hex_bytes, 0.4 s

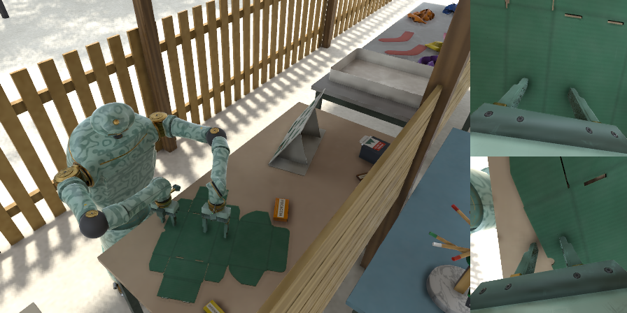R -319 1163 947, 1 100 0, 94 -1 -34, 44. L -114 1160 886, -8 97 -25, -95 0 32, 80. Base. Camera 1178, -2 65 76, 100 3 0

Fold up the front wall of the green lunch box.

9E98518017EF7FFA1E9967E27C67F875F7FFA2245D7FF802803
